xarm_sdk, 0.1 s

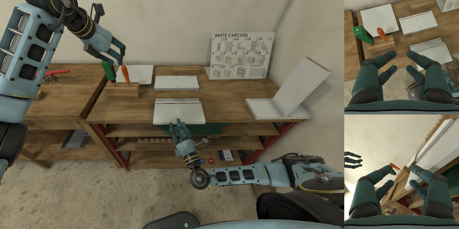R 454 -139 91, 98 7 18, 19 -52 -83, 35, tips 19 -26 131, 19 26 131, -19 26 131, -19 -26 131. L 639 45 331, 52 -31 -79, -52 -86 0, 20, tips 19 18 131, 19 -18 131, -19 -18 131, -19 18 131. Base. Head -16 48. Camera 130 -22 540, 65 -18 -74, -27 -96 0
right.set_servo_cartesian([453.7, -139.1, 91.4, -77.7, -31.5, -92.5])
right.set_gripper_position(268)
right.move_thumb(18.9, -25.6, 130.9)
right.move_index(18.6, 25.8, 130.9)
right.move_middle(-18.6, 25.8, 131.0)
right.move_ring(-18.6, -25.7, 130.9)
left.set_servo_cartesian([638.8, 45.1, 331.4, -179.9, -37.5, -31.3])
left.set_gripper_position(149)
left.move_thumb(18.6, 18.1, 131.1)
left.move_index(18.6, -17.7, 130.9)
left.move_middle(-18.6, -17.7, 131.1)
left.move_ring(-18.6, 18.3, 131.4)
base.move(0.0, 0.0, 0.0)
head.move(-15.8, 47.6)

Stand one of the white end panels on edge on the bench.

right.set_servo_cartesian([449.7, -148.9, 75.5, -83.6, -13.1, -98.8])
right.set_gripper_position(271)
right.move_thumb(18.9, -25.0, 130.8)
right.move_index(18.6, 26.0, 130.7)
right.move_middle(-18.6, 25.9, 130.9)
right.move_ring(-18.6, -25.9, 130.6)
left.set_servo_cartesian([638.8, 45.0, 331.4, -179.9, -37.5, -31.3])
left.move_thumb(18.6, 17.7, 131.1)
left.move_index(18.6, -17.0, 131.6)
left.move_middle(-18.6, -17.8, 131.1)
left.move_ring(-18.6, 19.1, 131.2)
base.move(-0.1, 0.0, 0.0)
